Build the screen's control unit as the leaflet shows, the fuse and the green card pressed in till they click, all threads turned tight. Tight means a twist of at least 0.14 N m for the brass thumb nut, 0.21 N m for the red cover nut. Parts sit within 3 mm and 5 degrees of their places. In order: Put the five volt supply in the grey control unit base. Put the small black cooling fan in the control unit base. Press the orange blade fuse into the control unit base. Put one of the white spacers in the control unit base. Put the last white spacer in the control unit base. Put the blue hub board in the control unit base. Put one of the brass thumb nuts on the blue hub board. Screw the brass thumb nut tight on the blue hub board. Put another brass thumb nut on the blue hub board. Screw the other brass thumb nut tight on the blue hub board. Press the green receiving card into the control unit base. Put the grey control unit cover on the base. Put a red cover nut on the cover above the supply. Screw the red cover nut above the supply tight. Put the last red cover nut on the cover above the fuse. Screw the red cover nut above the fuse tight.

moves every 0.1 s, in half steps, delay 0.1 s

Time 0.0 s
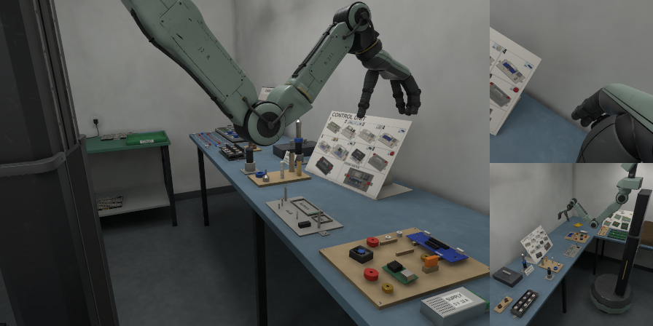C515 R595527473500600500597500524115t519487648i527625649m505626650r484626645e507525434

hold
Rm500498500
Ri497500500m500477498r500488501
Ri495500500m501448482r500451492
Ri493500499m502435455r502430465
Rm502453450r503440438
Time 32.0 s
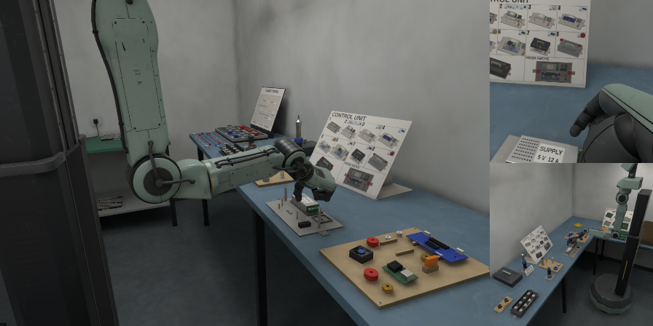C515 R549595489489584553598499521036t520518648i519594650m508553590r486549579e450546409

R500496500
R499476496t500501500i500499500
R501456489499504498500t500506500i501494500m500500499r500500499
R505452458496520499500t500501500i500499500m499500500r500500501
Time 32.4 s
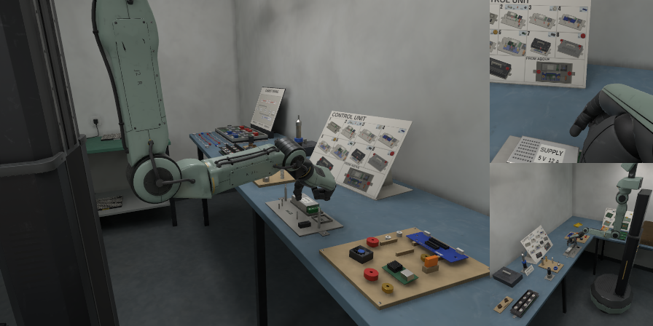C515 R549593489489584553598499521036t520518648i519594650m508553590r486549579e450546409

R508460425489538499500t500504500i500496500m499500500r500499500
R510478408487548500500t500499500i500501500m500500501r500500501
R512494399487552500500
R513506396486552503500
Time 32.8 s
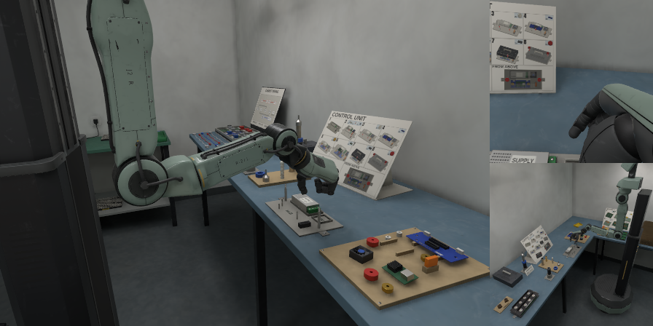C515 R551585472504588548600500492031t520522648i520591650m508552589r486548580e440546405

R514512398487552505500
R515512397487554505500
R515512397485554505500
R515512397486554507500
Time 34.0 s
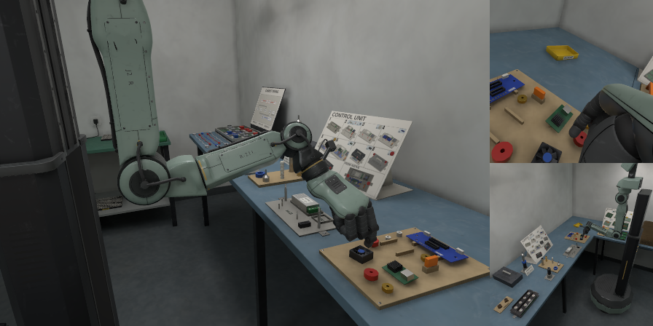C515 R560590416523596514551501414032t520521648i520592650m508553590r486549580e446546408

R500500500498500501500
R503504501
R510518505
R515532507500498500500
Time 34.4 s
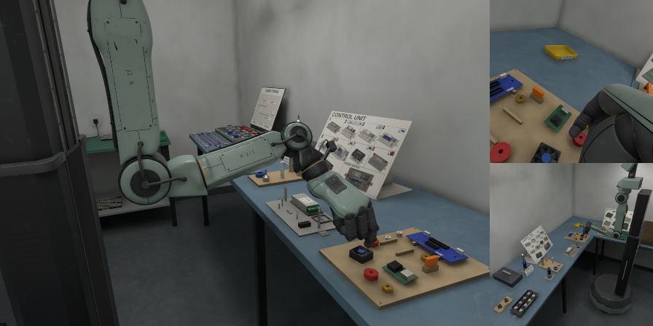C515 R560591416522597513550500413032t520521648i520592650m508553590r486549580e446546408

R516538509
R516538509
R515532507
R511524507
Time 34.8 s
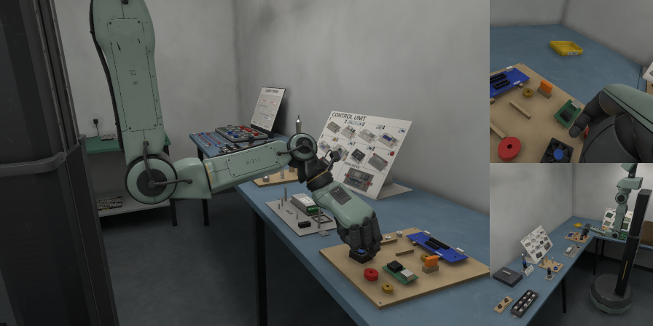C515 R564599418522597513551500414032t520521648i520592650m508553590r486549580e450546409

R506514504
hold
hold
hold
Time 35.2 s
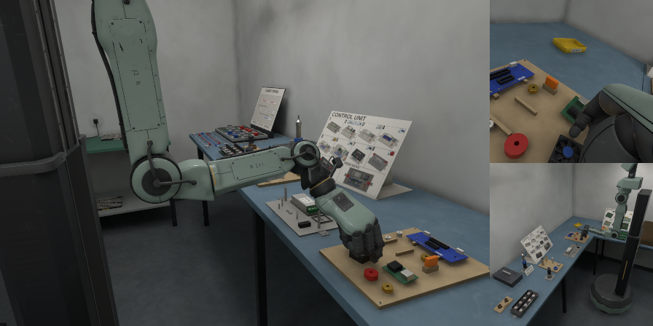C515 R565602419522597513551500414032t520521648i520592650m508553590r486549580e451546410

R500500500498500501500t500503500i500497500
Rt500505500i500495500
hold
Rt500504500i500496500
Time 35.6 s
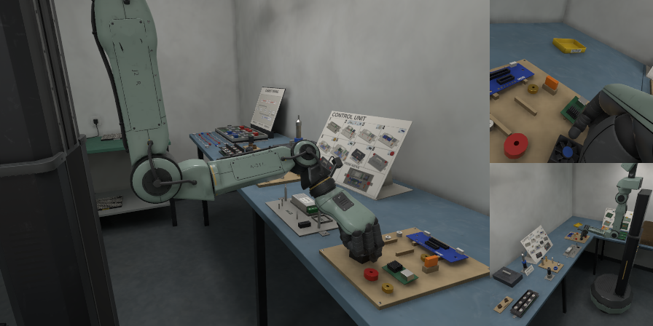C515 R565602419522597512551499414028t520524649i520588650m508553590r486549580e451546410

Rt500503500i500496500
Rt500503500i500496500
Rt499504500i500496500
Ri500495500
Rt500503499i500496499m500500499r500500499
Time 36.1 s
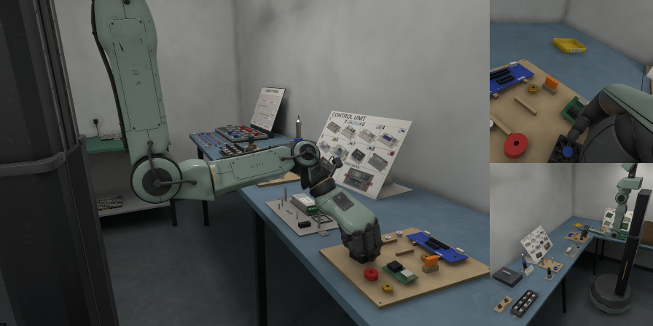C515 R565602419522597513551499414022t520527649i520584650m508553590r486549580e451546410

Rt501508498i501491498m500500496r500500497
Rt502514497i502486497r500500496
Rt502515497i502486497m500500496
Rt501515497i502486497m500500496r500500497
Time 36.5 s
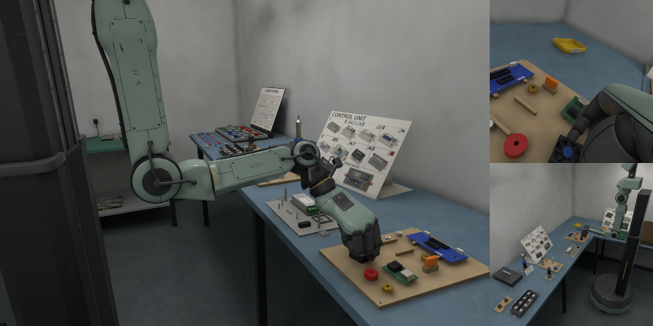C515 R565602419522597513551499414020t520528648i520582650m508553587r486549577e451546410

Rt501515497i502486497m500500496r500500497
Rm500500496r500500497
Rm500500496r500501497
Rm500500496r500501497
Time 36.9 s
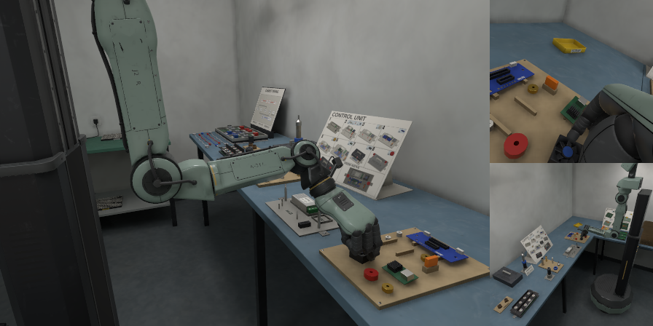C515 R565602419522597513551499414020t520529648i520582650m508553582r486549574e451546410

R499490498
R500474500m500501497r500501497
R499466509500494500500
R497466522500484500500
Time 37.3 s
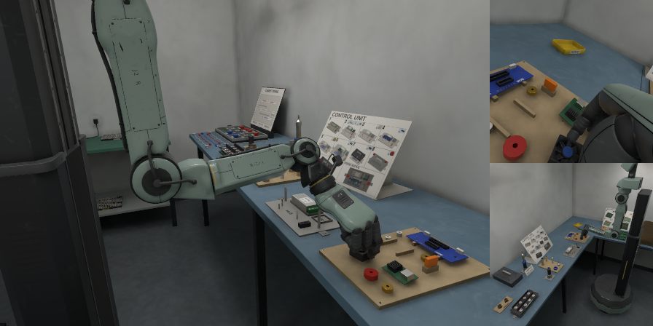C515 R565599419522597512551499414020t520529648i520582650m508553578r486550570e451546410

R493468541500470500500m500500499r500501498
R489468565500454500500
R485470579500442500500
R486472583502438499500
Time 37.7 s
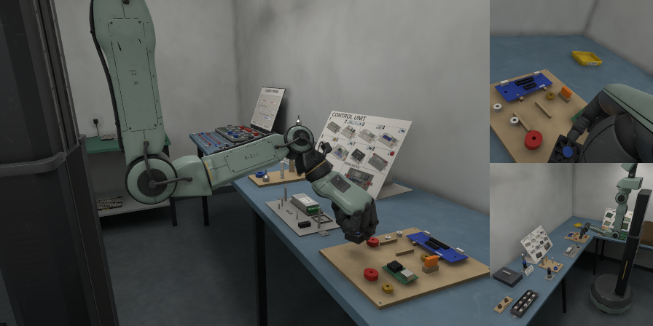C515 R563591431518597518573499431020t520529648i520582650m508554576r486551567e447546408

R488472587503438501500
R488472587501438502500
R488474587502438499500
R486478589502436499500
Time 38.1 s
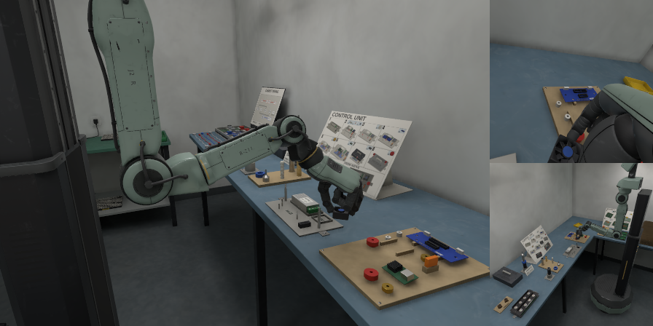C515 R560586447509597523594500466020t520529648i520582650m508554576r486551567e447546408

R486490589503438501500
R488506587503438501500
R489532573503448501500
R494564551503464501500
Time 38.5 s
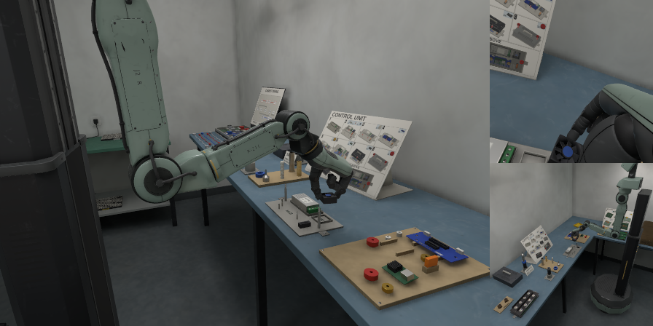C515 R556584467497597524599500513020t520529648i520582650m508554576r486551567e452546410

R496574525503480501500
R498562507
R500540500
hold
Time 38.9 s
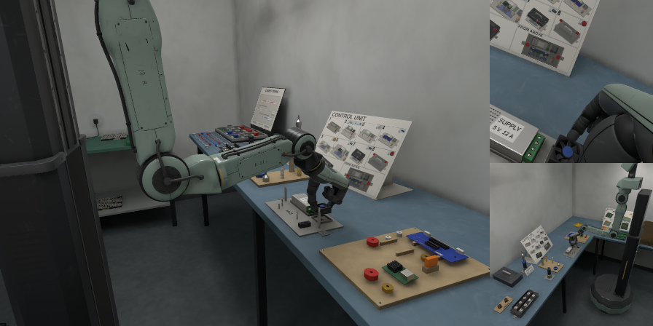C515 R555599474492597524595501530020t520529648i520582650m508554576r486551567e454546411

hold
hold
R498502501
R498506501501500497500
R500508500
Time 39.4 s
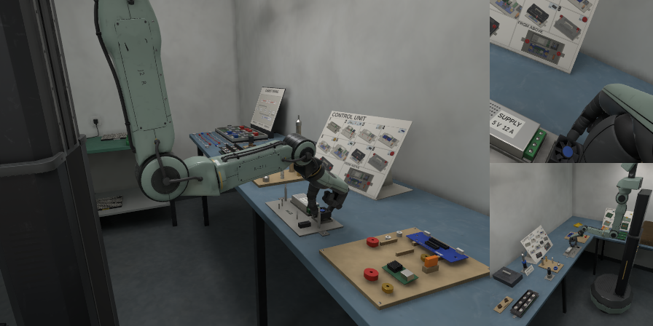C515 R555600474493597524595500530020t520529648i520582650m508554576r486551567e453546411

R500510500t502515497
R500510500500502500500
R500510500
R500510500
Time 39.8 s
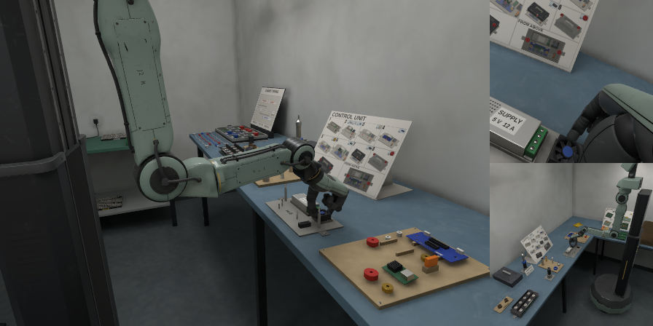C515 R555602474493597525596499529020t520529648i520583650m508554576r486551567e453546411

hold
hold
Rt501510498i501489498
Rt500503499i500497499
Rt500499500i500501500
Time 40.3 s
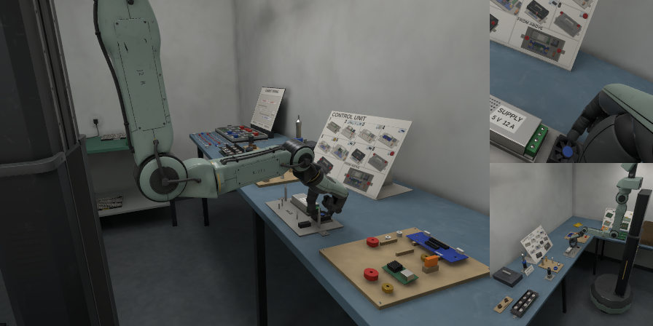C515 R555603474494597525596499529022t520527648i520584650m508554576r486551567e453546411

hold
Rt500499500i500501500
Rt500499500
Rt500497500i500503500
Rt500495500i500506500m500499505r500498504
Rm500500507r500497507
R500500500i499503500m500500507r500498509
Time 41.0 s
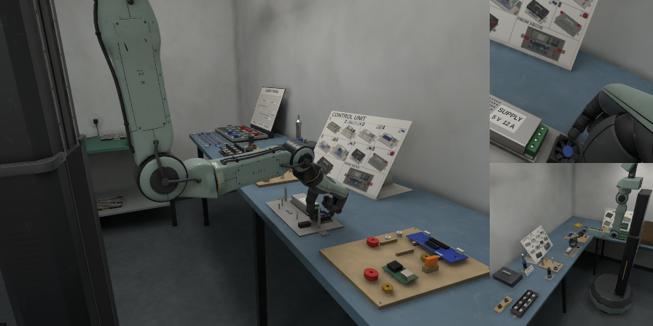C515 R555603474494597525596499529028t520524648i520589650m508553578r486550569e453546411

Rt499500500i499500500m500500507r500499507
Rm500499506r500500505
R501496497m500499505r500500503
R503480490m500500503
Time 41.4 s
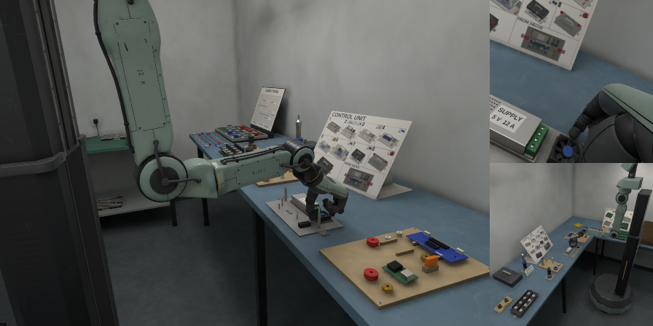C515 R555603474494597525596499529030t519523648i519590650m508552587r486548578e453546411

R504462482r500500501
R505454477
R505456479
R504474488
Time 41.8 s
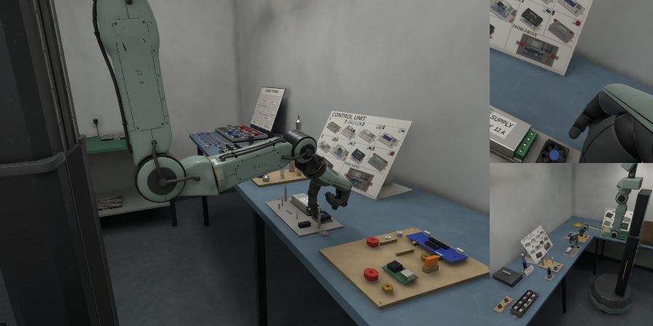C515 R556595470494597525596499529029t519523648i519590650m508552589r486548579e452546410

hold
hold
hold
R504480492501504502500t500502500i500497500
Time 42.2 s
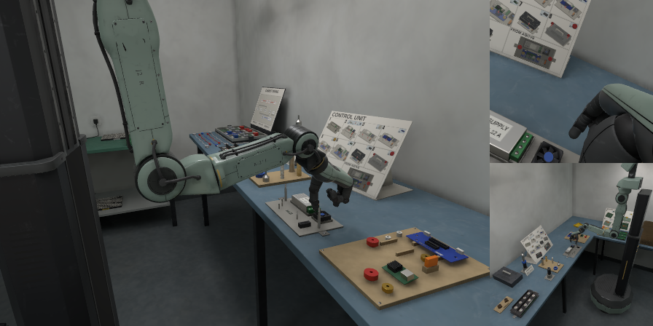C515 R557593469494597525596499529029t519523648i519590650m508552589r486548579e453546410

R508464480503514501500t500505500i500494500
R520470455508532504500t500508500i501491500
R529486431512548504500t500510500i501489500
R535496418514556504500t500509500i501494500
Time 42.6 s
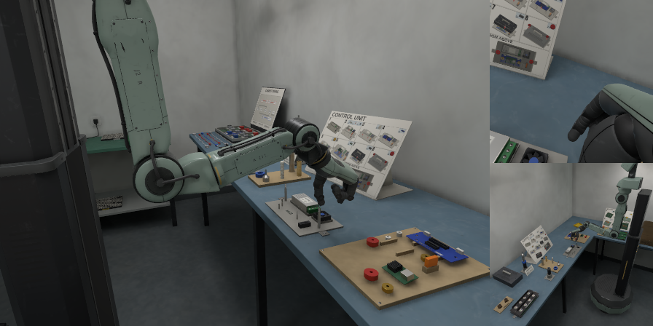C515 R560587462496595530599500512020t519529648i520583650m508552589r486548579e452546410

R535504416515558501500t500503500i500495500
R535508416515560499500t500503500i500497500
R535510416515560499500i500495499
R535510416514560497500t501509498i502490497m500500497r500500497
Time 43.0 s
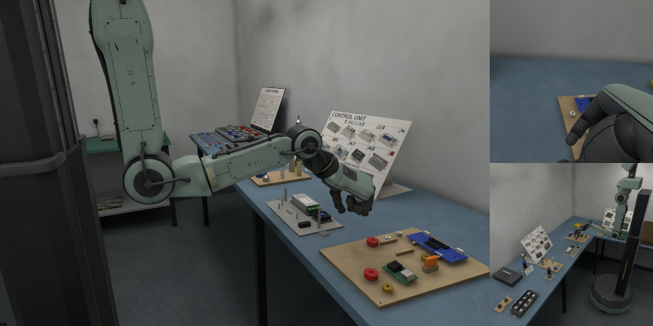C515 R568588444510591540595503469011t519535649i521576650m508552589r486548579e448546409

R533510417513562495500t500501500i500501500m500500501r500500501
R533510419512560492500i500503501m500500501r500500501
R534510421511560490500
R534510421511562490500
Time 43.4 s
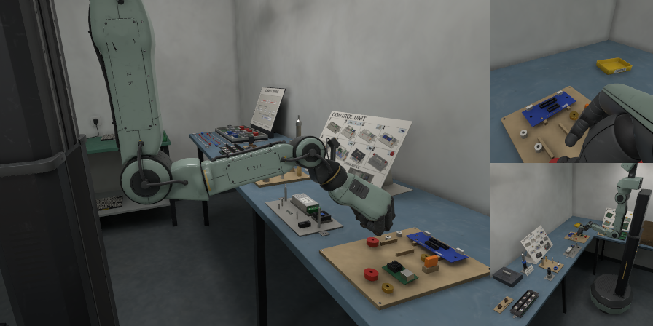C515 R576590426532586540572505431007t520537648i521575650m508553590r486548580e448546409

R535510422511560490500
R532510428509558489500
R530510433504554488500
R524506447503544490500
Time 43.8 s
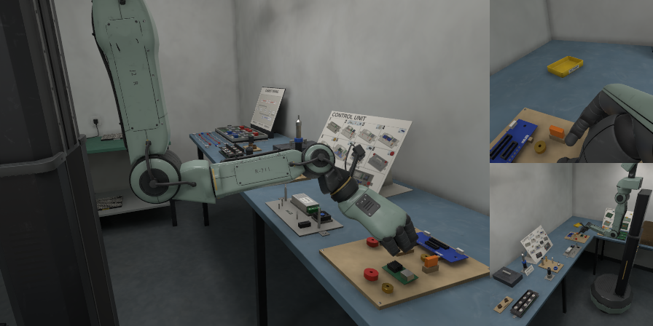C515 R585592407556578526532508406008t519537649i521576650m508553590r486548580e454546410

R517504463502532493500
R511502482
R502502495499506498500
R500500500500502500500
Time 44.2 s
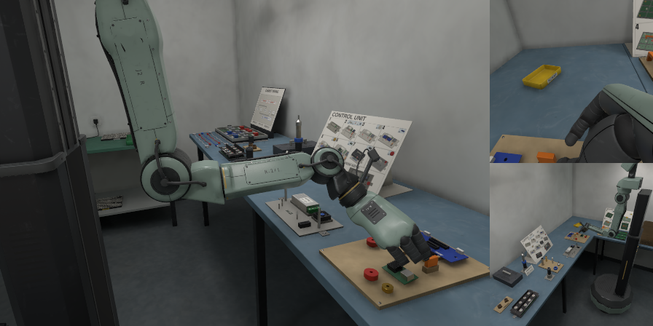C515 R588592401562576518519508402008t519537649i521576650m508553590r486548580e457546410

hold
hold
R516512503
R530524507
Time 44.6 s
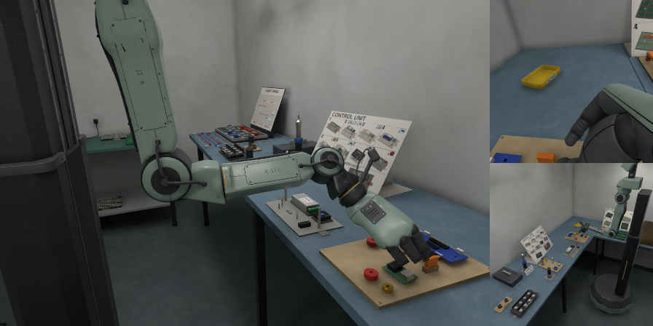C515 R589593402562576518518508402008t519537649i521576650m508553590r486549580e459546410

R535528509
R532526508
R525522506
R521516505500498500500
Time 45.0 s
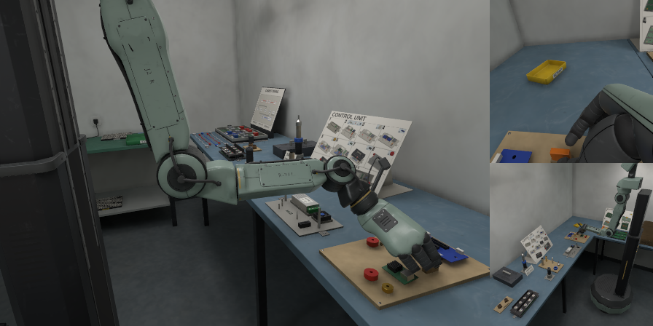C515 R596599403562576518518508402008t519537649i521576650m508553590r486549580e467545411

R511508502
R503502501
hold
hold
Rt500502500i500498500
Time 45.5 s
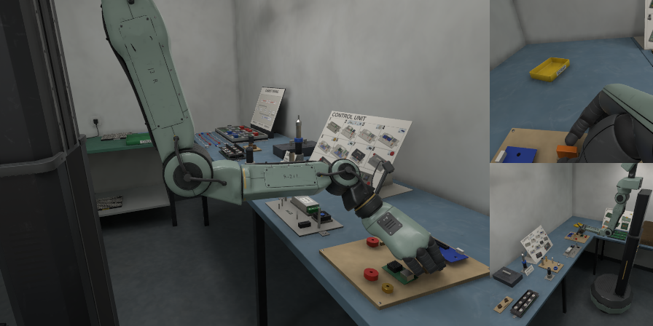C515 R597600404562576519519508402008t519537649i521576650m508553590r486549580e468545412

Rt500505500i500495500
hold
Rt500504500i500495500
Rt500504500i501495500
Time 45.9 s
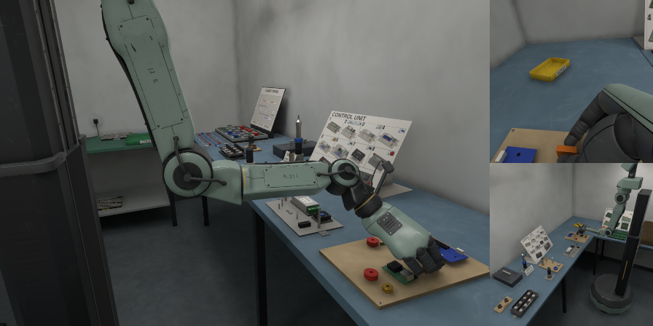C515 R597600404562576519519508402002t520541649i521571650m508553590r486548580e468545412

Rt500504500i501495500
Rt500504500i501494500
Rt500503499i500496499
Rt501509497i502490496m500500497r500500497
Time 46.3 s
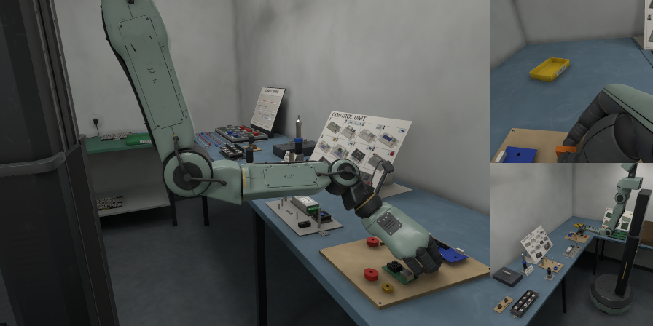C515 R597600404562576519519508402000t520543649i522568651m508553590r486549580e468545412

Rt502516494i503485493m500499496r500500496
hold
Rt501516494i502484494m500500496r500500497
Rt501515495m500500496r500500497
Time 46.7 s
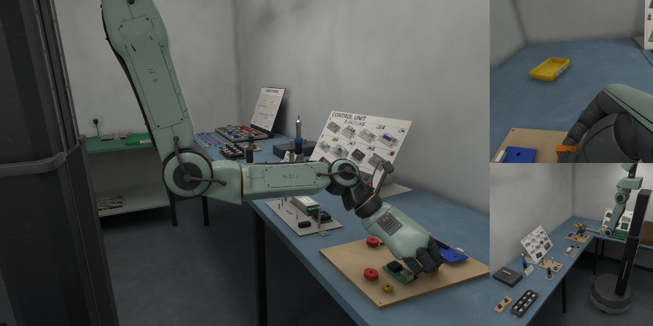C515 R597600404562576519519508402000t520545648i523567650m508552585r486549576e468545412

Ri502483494m500500496r500500497
Rt502515495m500500496r500501497
R500496500m500500496r500501497
R500484500
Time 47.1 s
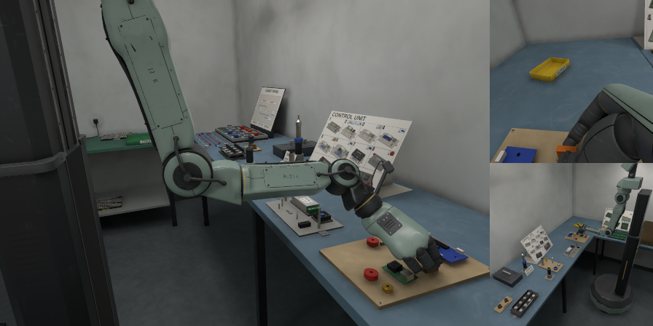C515 R597600404562576519519508402000t519545648i522567650m508552581r486549572e468545412

R499470503m500500497r500501497
R491464510
R478464522m500501498r500501497
R460468543
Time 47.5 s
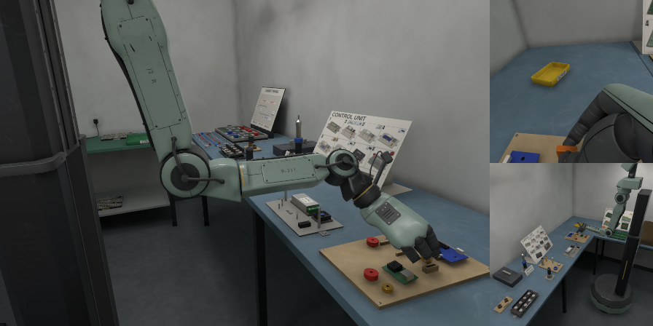C515 R596594405562576519519508402000t519545648i522567650m508552577r486550569e467545412

R441472561
R431476570498498501500
R430478573
R430480573500498500500
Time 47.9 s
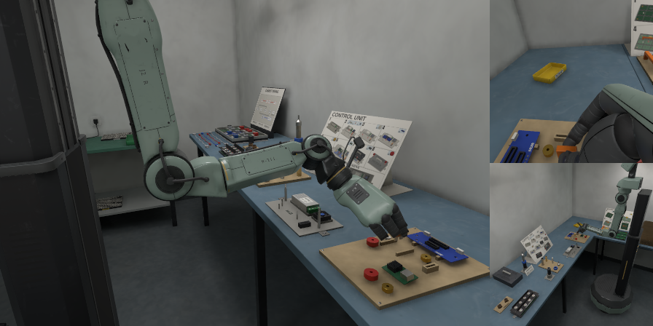C515 R582587419562577518519507402000t519545648i522567650m508553577r486551567e457546411

R430482573
R429482575500498500500
R429482575
R428482573
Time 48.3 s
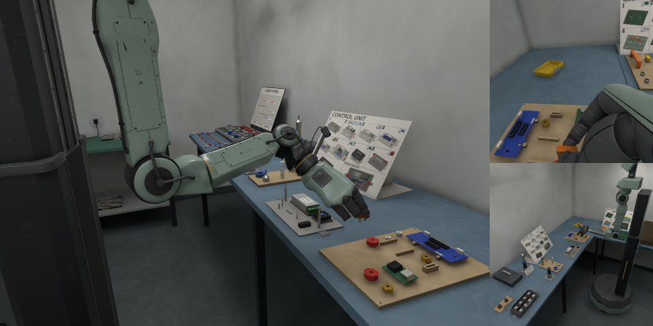C515 R567583435562576518520507402000t519545648i522567650m508553577r486551567e450546409

R430482573
R431486575501496502500
R431492575
R429508575
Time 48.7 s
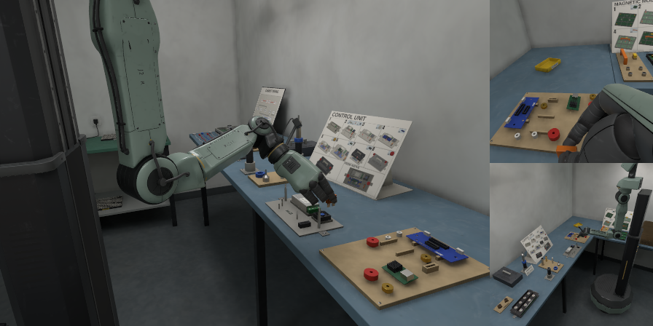C515 R551579451562576518521506402000t519545648i522567650m508553577r486551567e448546407

R435528569500498500500
R454556550
R474576528
R489572512
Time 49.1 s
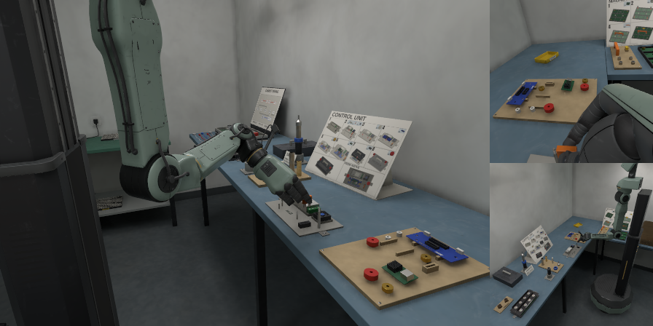C515 R539590464563576518521506402000t519545648i522567650m508553577r486551567e449546409

R497552503
R498526501
hold
R499500498
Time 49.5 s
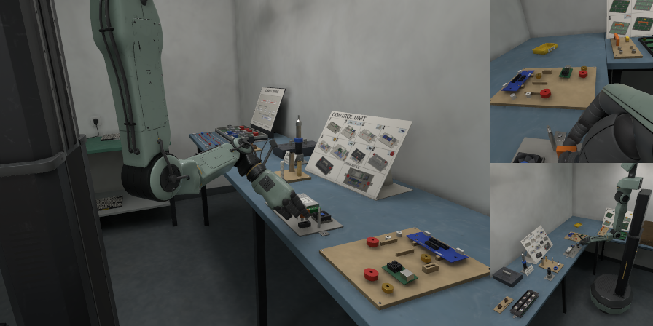C515 R538597464562576519522506403000t519545648i522567650m508553577r486551567e450546409

Rt503515495m500501499r500501500
hold
hold
R500502500
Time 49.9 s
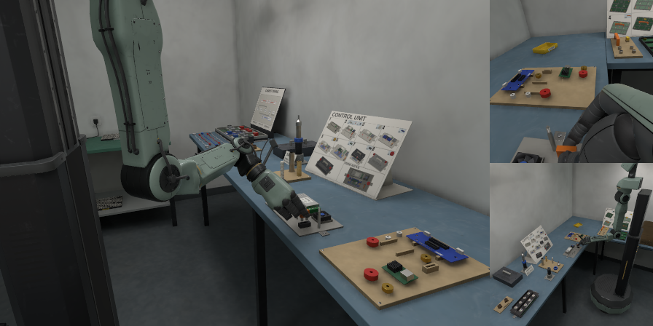C515 R538597464562576519522506403000t520544648i522567650m508554576r486552567e449546409

R501504502500502500500
R501508502
R500510500
R500510500
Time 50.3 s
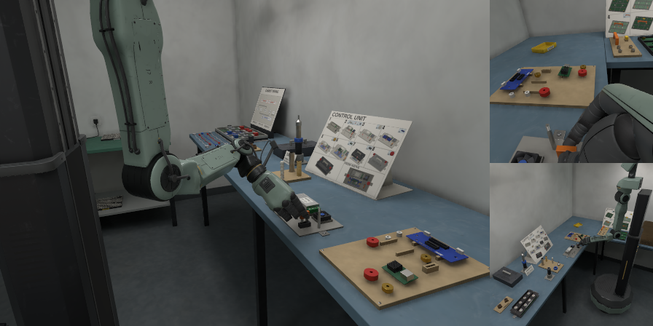C515 R538598464562576518521506402000t520544648i522567650m508554576r486552567e450546410

R500510500
R500512500
R501516502501500502500
R501514502
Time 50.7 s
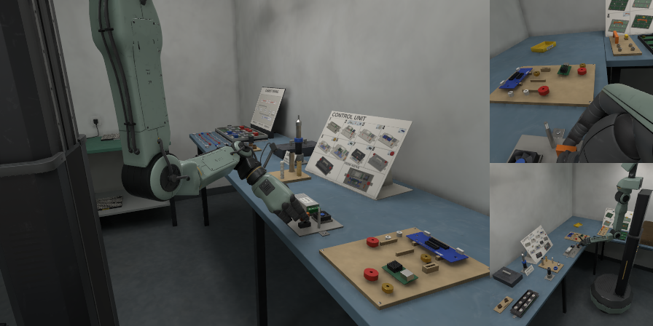C515 R538600464562576518521506402000t520544648i522566650m508554576r486552567e450546410

R501510502
R500500500500500500500
hold
hold
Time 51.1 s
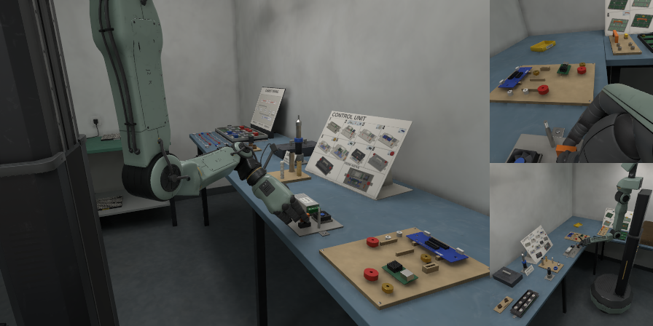C515 R538600464562576518520507402000t520544648i522567650m508554576r486552567e450546410

hold
hold
hold
R501508502
R501516502
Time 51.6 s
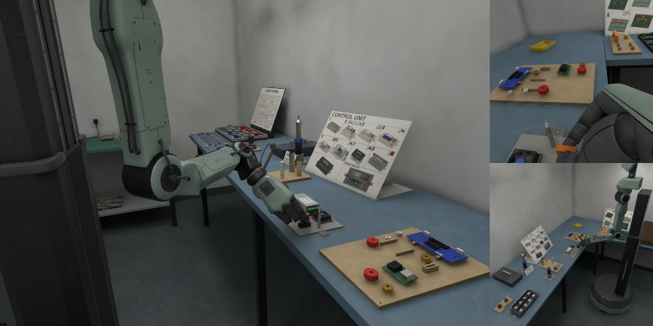C515 R538600464562576518520507402000t520544648i522566650m508554576r486552567e450546410

R501520502
R501522502
R501518502
R501512502
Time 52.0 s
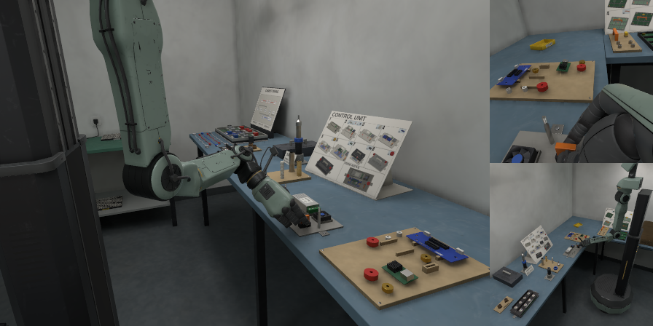C515 R538603464563576518520507402000t521544648i522566650m508554576r486552567e450546410

hold
R501508502
R501502502
R501496502
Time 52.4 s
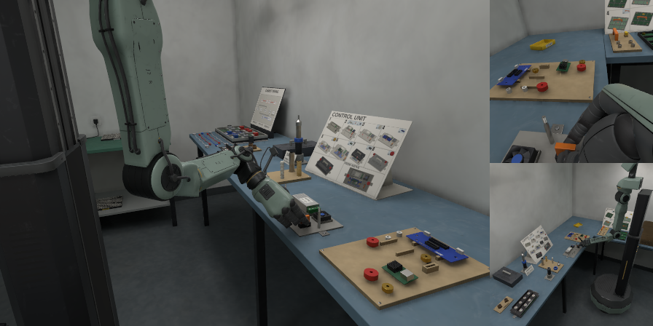C515 R538603464563576518520507402000t521544648i522566650m508554576r486552567e450546410

R501496502
hold
hold
Rt500508498i501491497
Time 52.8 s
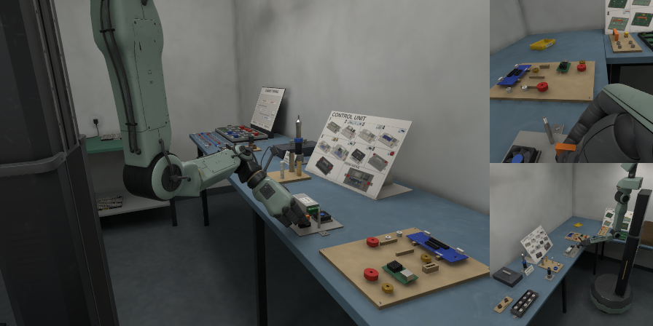C515 R538603464562576518520507402000t520544648i522567650m508554576r486552567e450547410

Rt501500500i500499500
Rt500499500i500501500
hold
Rt500499499i500500499
Rt500499500i500500499
Rt500495500i499504499m500500501r500500501
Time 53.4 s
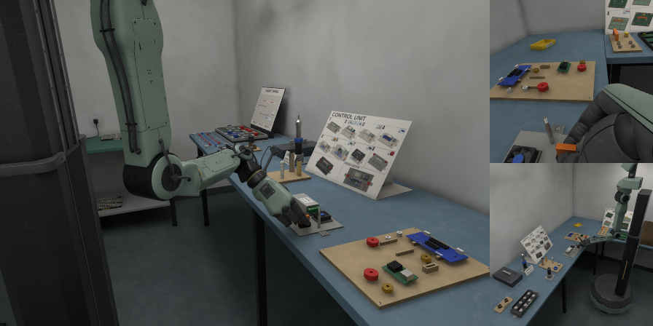C515 R538602464562576518521507402000t520542648i521570650m508554576r486552567e450546410

Ri499506500m500501504r500498505
Ri499506500m500500506r500497508
Ri500503500m500498509r500497508
Ri500499500m500499505r500499506
